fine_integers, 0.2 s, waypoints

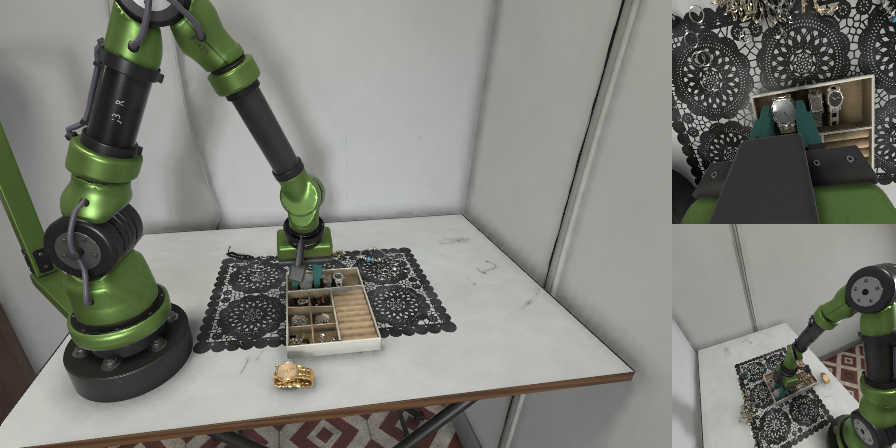R 293 -99 748, 24 24 -94, 70 -71 0, 32. Camera -150 -517 1156, 72 55 -43, 61 -79 -1
29314,-9885,74787,-27480,-11298,-4729,3206

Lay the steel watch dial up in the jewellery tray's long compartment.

29308,-9886,74619,-27476,-11301,-4693,2724
